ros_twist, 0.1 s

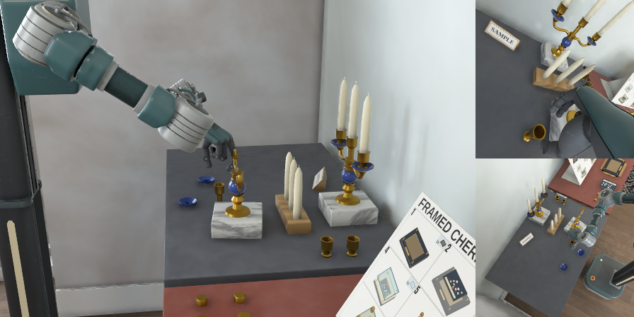R 432 105 127, 0 -2 -100, 90 -43 1, 45, tips 15 17 125, 24 77 125, 7 77 125, -10 41 66, -22 39 60. Base. Camera 340 -1332 671, 9 93 -34, 99 -10 -1

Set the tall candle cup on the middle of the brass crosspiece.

twist: {linear: {x: 0.000, y: -0.004, z: -0.137}, angular: {x: 0.00, y: 0.00, z: 0.00}}
gripper: {position: 0.046}
thumb: {thumb_x: 0.000, thumb_y: 0.000, thumb_z: 0.000}
index: {index_x: 0.000, index_y: 0.000, index_z: 0.000}
middle: {middle_x: 0.000, middle_y: 0.000, middle_z: 0.000}
ring: {ring_x: 0.000, ring_y: 0.000, ring_z: 0.000}
little: {little_x: 0.000, little_y: 0.000, little_z: 0.000}
cmd_vel: {linear: {x: 0.000, y: 0.000}, angular: {z: 0.00}}
